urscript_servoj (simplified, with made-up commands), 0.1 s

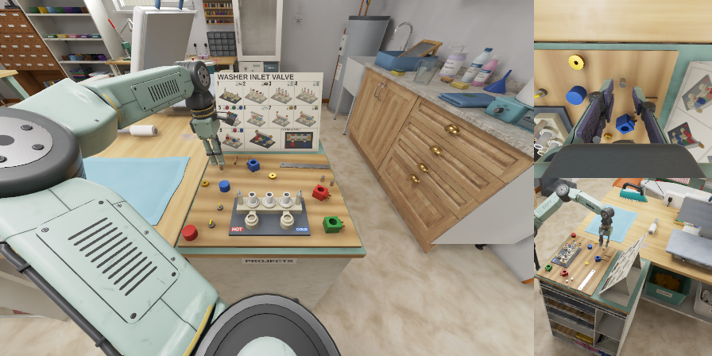R joints -65 124 97 85 51 86 74, 738 165 72, 0 -9 -100, 100 0 0, 31. Torso joints 560. Base. Head 0 43. Camera 239 0 435, 73 0 -68, 0 -100 0
servoj([-1.1404, 2.1588, 1.6928, 1.4764, 0.8892, 1.4985, 1.2929])
rq_move(190)
set_torso([0.560])
set_base([0.000, 0.000, 0.0000])
set_head([-0.0024, 0.7500])

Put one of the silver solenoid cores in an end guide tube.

servoj([-1.1280, 2.1504, 1.6760, 1.5078, 0.9675, 1.5115, 1.2390])
set_head([-0.0035, 0.7497])
